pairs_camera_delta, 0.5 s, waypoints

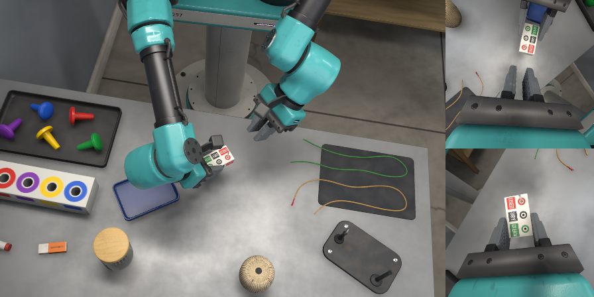R -31 33 1066, 57 0 82, 51 79 -35, 40. L 79 -38 1026, -53 63 57, -54 -77 35, 15. Camera 1071, 5 -44 -90

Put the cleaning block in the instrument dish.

R: position x=-108 y=+34 z=+5 rotation rx=-0.3 ry=+2.0 rz=+3.9 grip=-14 | L: position x=+28 y=-22 z=-5 rotation rx=+0.1 ry=+0.1 rz=+0.0
